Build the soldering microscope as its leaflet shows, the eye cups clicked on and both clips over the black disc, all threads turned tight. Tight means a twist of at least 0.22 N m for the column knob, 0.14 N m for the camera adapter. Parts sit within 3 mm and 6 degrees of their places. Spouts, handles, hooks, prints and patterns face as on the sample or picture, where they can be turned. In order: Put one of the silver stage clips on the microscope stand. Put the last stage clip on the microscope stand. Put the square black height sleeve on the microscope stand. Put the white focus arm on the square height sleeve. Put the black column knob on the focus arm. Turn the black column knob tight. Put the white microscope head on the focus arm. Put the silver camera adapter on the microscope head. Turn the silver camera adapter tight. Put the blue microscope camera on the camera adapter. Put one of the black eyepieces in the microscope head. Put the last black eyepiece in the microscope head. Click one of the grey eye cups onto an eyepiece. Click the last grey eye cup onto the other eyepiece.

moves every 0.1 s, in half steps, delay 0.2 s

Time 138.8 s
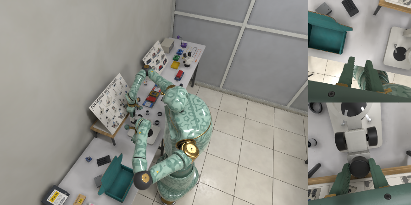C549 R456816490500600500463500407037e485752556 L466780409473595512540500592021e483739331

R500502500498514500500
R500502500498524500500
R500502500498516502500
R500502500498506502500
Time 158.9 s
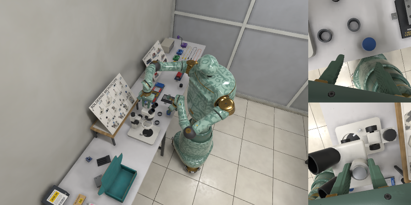C549 R483788488494599489409499542034e501748563 L536836517478594526577500563061e562792431

L499548538502520502500e514536532
L502524520
L501506506
hold
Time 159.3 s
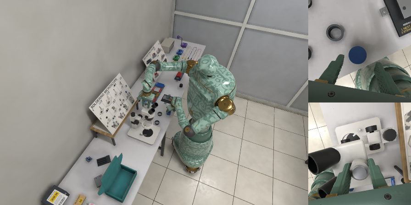C549 R483788488494599489409499542034e501748563 L536849527483594530587500549061e565801440

hold
hold
hold
R506490501
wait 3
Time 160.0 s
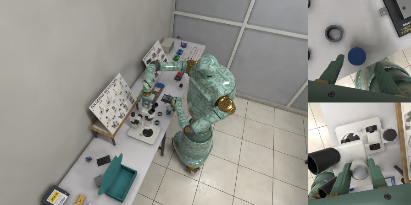C549 R483788488494599489409499542034e501748563 L536849527482594531587500549061e565802441

R499496494
R496502485498500498500
R491510475
R486514468498498498500
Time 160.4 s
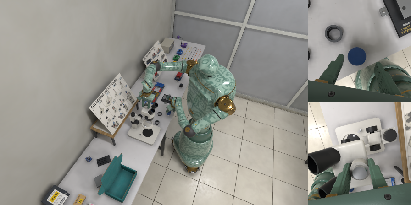C549 R483788487494599488409499542034e501748563 L536849527482594531587500549061e565802441

R486512468
R489510474498500498500
R496508485498500498500
R500508496
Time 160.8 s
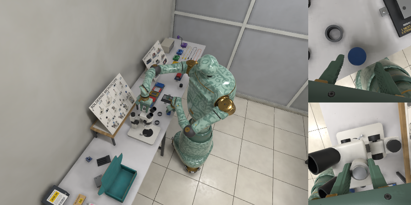C549 R479793480495599488409500541034e502751556 L536849527482594531587500549061e565802441

R504514502
R504522502
R502530500 L502500500
R502532500
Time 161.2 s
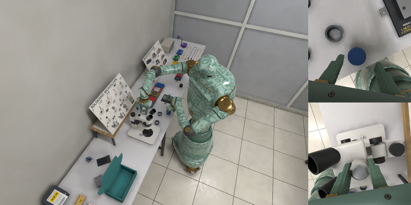C549 R479797479495599488409501541034e502754554 L536849527482594531587500549061e565802441

R504528500
R504522502
R502514502
R502506502
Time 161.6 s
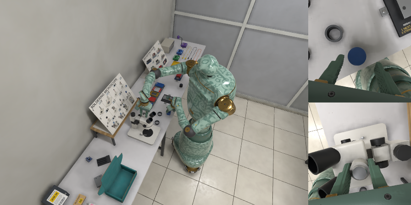C549 R479806479495599488409500541034e502759554 L536849527482594531587500549061e565802441

R502502500
hold
hold
R500492500
hold
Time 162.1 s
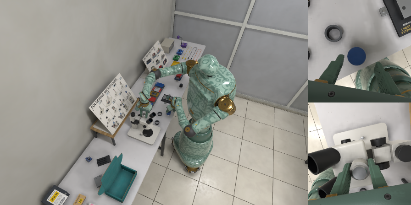C549 R479807479495599488409500541034e502761555 L536849527482594531587500549061e565802441

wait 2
R502492500
hold
R502492500498500498500
hold
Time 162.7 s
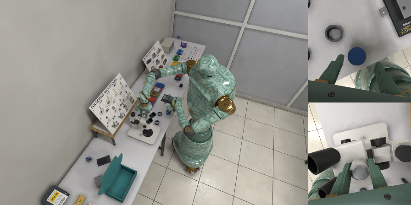C549 R479807479495599488409501541034e502761554 L536849527482594531587500549061e565802441

hold
hold
R502498500500500500514
hold
R502498502500500500500
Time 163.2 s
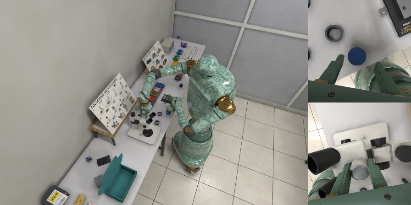C549 R479807479496599488409501541034e502761554 L536849527482594531587500549061e565802441

hold
R502498502
R504486502
R505472507
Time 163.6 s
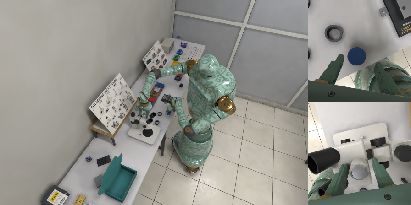C549 R479807479495599488409501541048e502761555 L536849527482594531587500549061e565802441

R506462517
R506468533502502500505
R506488553
R507512573504502499500
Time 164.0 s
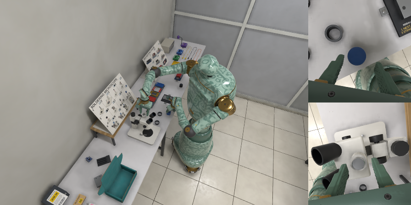C549 R480801481495599488409501541049e502758556 L536849527482594531587500549061e565802441

R509528592504504497500
R510540598506506497500
R509554592506506497500
R508572582506504497500
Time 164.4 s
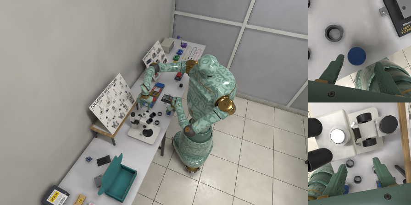C549 R481804499496599490410500543053e500758571 L536849527482594531587500549061e565802441

R508588569506504497500
R507598561504506497500
R505602559504506499500
R505600559506504499500
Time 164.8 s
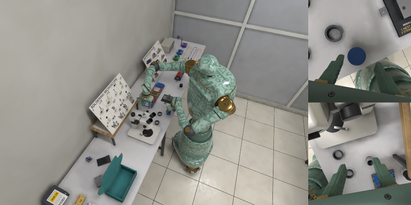C549 R483821516497600495412500547053e502767587 L536849527482594531587500549061e565802441

R505596557506504499500
R506588551504504499500
R503570541502504498500
R503550529502504498500
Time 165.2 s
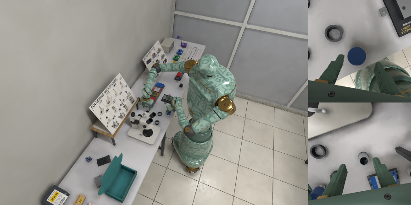C549 R484843528499600499413499550053e507778596 L536849527482594531587500549061e565802441

R502524514
hold
hold
hold
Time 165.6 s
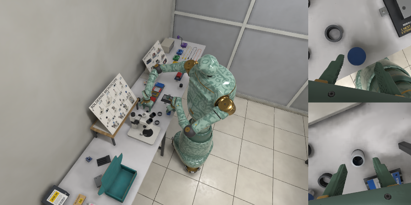C549 R484853534500600500414500552053e510783600 L536849527482594531587500549061e565802441

hold
R500498498
R498498498
hold
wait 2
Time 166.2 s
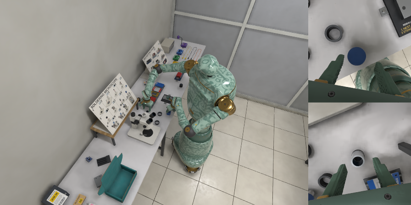C549 R484852533500600500414500552053e510783599 L536849527482594531587500549061e565802441

R506506499
R508512497
R508518499
R504522500
R502530498
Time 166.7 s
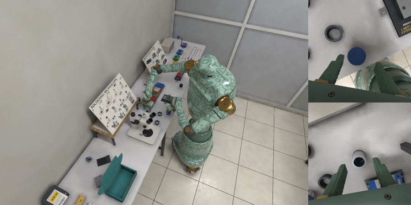C549 R485854533499600500414499552053e510783599 L536849527482594531587500549061e565802441

R500534498
R502532500
R500526502
R500514500
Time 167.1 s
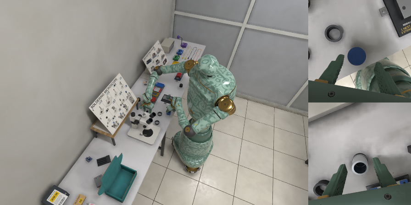C549 R485861533500600500414500552053e511787598 L536849527482594531587500549061e565802441

hold
R502498500
R502498500500500500460
R500500500500500500460
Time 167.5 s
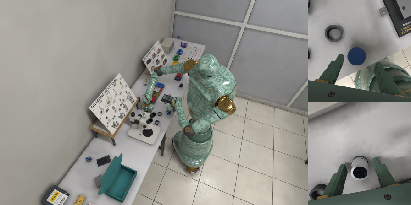C549 R485864533500600500414500552053e511789597 L536849527482594531587500549061e565802441

R500500500500500500460
R502500500500500500490
R502500500500500500490
R502500500500500500490
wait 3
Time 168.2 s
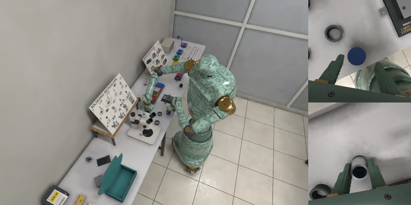C549 R485864533499600500414499552032e511789597 L536849527482594531587500549061e565802441

hold
R500482500e494484503
R500462500
R500446496
R501438490
R498428482500498500500
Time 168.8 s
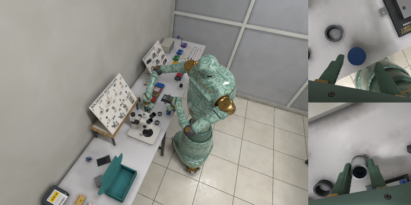C549 R485859533499600500414499552032e510786598 L536849527482594531587500549061e565802441

R499420474500496500500
R500404464502496498500
R499392460502496498500
R497386455500494500500
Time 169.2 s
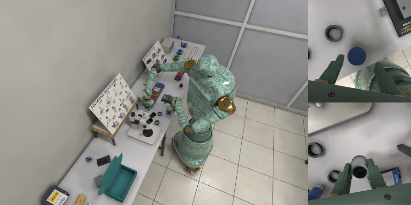C549 R485842528499600500414499550032e508779597 L536849527482594531587500549061e565802441

R499384456
R499384456500496500500
R497386455500496500500
R497392455500496500500
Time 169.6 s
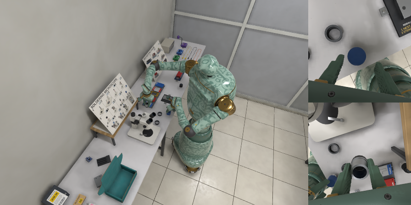C549 R484817518499600500412499547032e503766590 L536849527482594531587500549061e565802441

R498402451500496500500
R497426441500496500500
R497452427500496500500
R495480411500496502500
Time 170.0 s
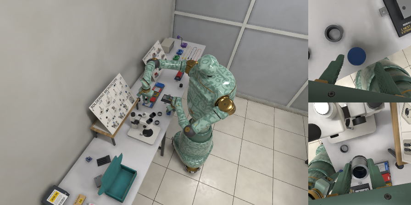C549 R483794508499600500410500545032e500752579 L536849527482594531587500549061e565802441

R493500406500496502500
R494508415500496502500
R496510433
R498508464
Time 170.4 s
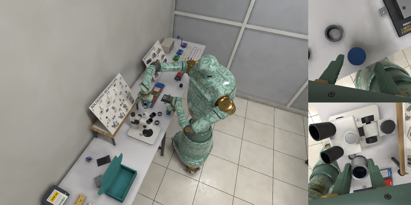C549 R482791489500600501409500542032e502747560 L536849527482594531587500549061e565802441

hold
hold
R500500502
hold
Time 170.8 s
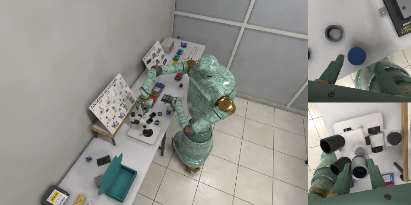C549 R482792482499600500409499541032e504749550 L536849527482594531587500549061e565802441

hold
R497504496
R493510491
R490516487498498500500
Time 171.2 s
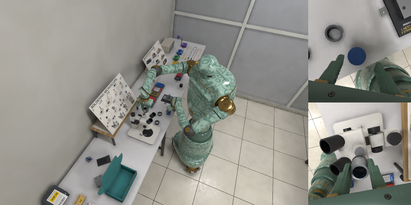C549 R482792482499600500409499541032e503749550 L536849527482594531587500549061e565802441

R488520486
R493516491498500500500
R498510498
R500510500
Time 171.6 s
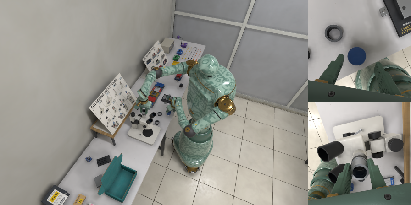C549 R479796479500600500409500540032e504751547 L536849527482594531587500549061e565802441

R502512500
hold
hold
R500504500500546500500
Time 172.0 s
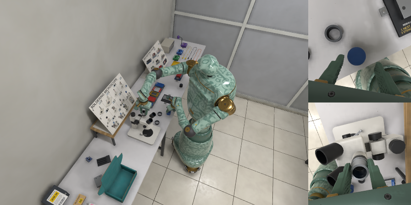C549 R479798479499600499409500541032e504753547 L536849527482594531587500549061e565802441

R500502500500594500500e502474502
R500502500498612498500
R502502500498612498500
R502502500498610498500
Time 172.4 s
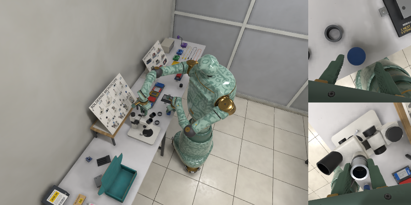C549 R479798479499600499436500576032e504750547 L536849527482594531587500549061e565802441

R502502500498610498500e504472500
R502502498496612498500
R502502498496612500500
R502502498496610500500
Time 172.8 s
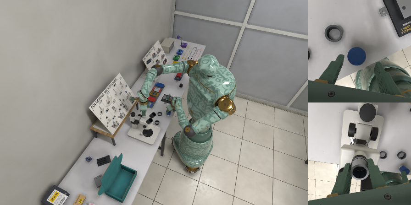C549 R479798479499600500514500599032e505744547 L536849527482594531587500549061e565802441

R502502498496612500500e506470499
R502502498498612500500
R502502498498610500500
R500502498498610500500
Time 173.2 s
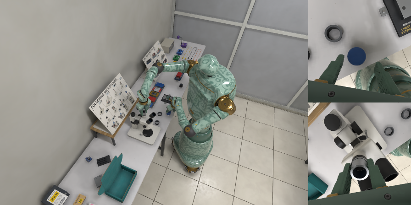C549 R479798479500600500583500555032e506739547 L536849527482594531587500549061e565802441

R500502498498610500500e504488497
R500502498498612500500e500500504
R500502498498610500500
R500502498498610500500e500498500
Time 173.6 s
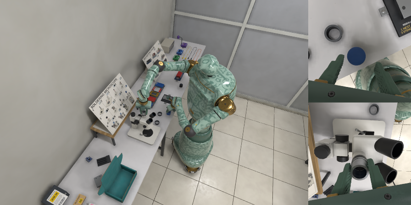C549 R479798479500600500597500474032e508734545 L536849527482594531587500549061e565802441

R500502498498610500500e497506506
R500502498498612500500e498506504
R500502500498610500500e498504504
R500502500498610500500
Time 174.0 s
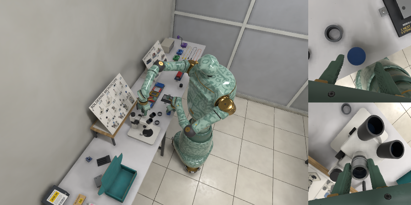C549 R479798479499600500545500411032e508734546 L536849527482594531587500549061e565802441

R500502500496610500500e498498502
R500502500496610500500e495506507
R500502500496608500500
R500502500498592500500
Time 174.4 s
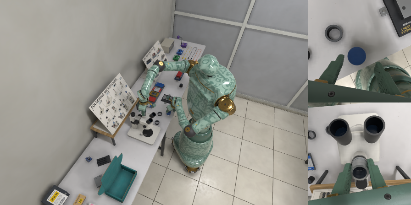C549 R479798479500600500463500407032e508734545 L536849527482594531587500549061e565802441

R500502500498570502500
R500502500498538502500
hold
R500502500500502502500
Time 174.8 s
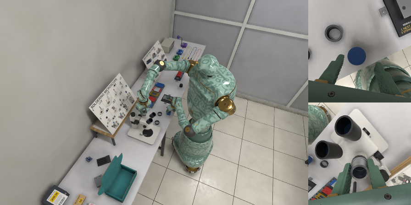C549 R479798479500600500416500445032e509732544 L536849527482594531587500549061e565802441

hold
hold
R500502500500498502511
R500500500500490502500
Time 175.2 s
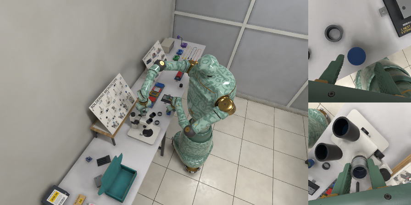C549 R479798479500600500415500448032e509732544 L536849527482594531587500549061e565802441

R500500500500452502500
R500498500500412502500
R502498500500394500500
R502498500500390500500
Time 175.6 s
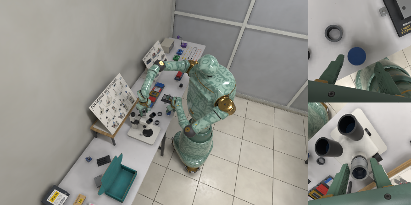C549 R479798479499600499430499429043e509733545 L536849527482594531587500549061e565802441

R500498500502392500500
R500500500502392502500
R502500500500392502500
R502498500500392500500
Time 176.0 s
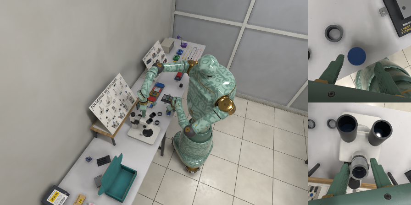C549 R479798479500600499506499400043e506739547 L536849527482594531587500549061e565802441

R500498500502390500500
R500500500502390502500
R502500500502392502500
R502500502502392502500
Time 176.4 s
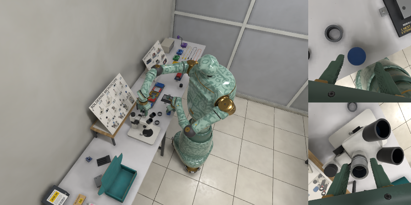C549 R479798479500600499577500437043e505745547 L536849527482594531587500549061e565802441

R500500500502392502500
R500500500502392500500
R502498500502392500500
R502498500500392502500
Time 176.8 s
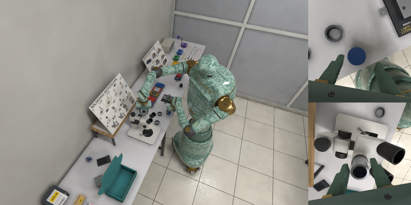C549 R479798479499600499599501514043e504751547 L536849527482594531587500549061e565802441

R500500500500392502500
R500500500502392500500
R502500498502390502500
R502498498502390502500
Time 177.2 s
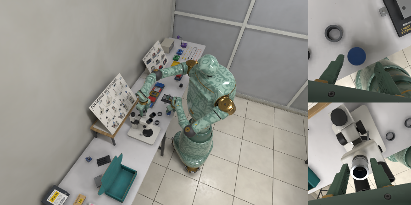C549 R479798479500600499556501583043e504757547 L536849527482594531587500549061e565802441

R502498500502390502500
R500500500502392502500
R500500500502392502500
R502500500502394500500
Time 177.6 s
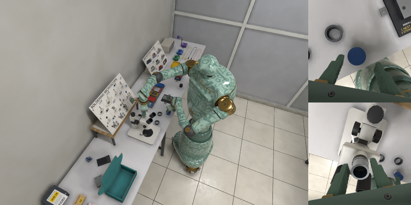C549 R479798479499600499477501597043e505761545 L536849527482594531587500549061e565802441

R502498500500408500500e502508496
R500500500500432500500
R500498502500462502500
R502500500500488500460
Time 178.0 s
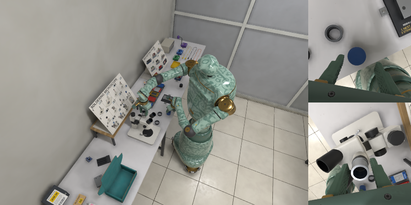C549 R479798479500600499418500557043e506765543 L536849527482594531587500549061e565802441

R502498500500498500460
R502498500500500500460
R500498500500502500490
R500498500500502500490
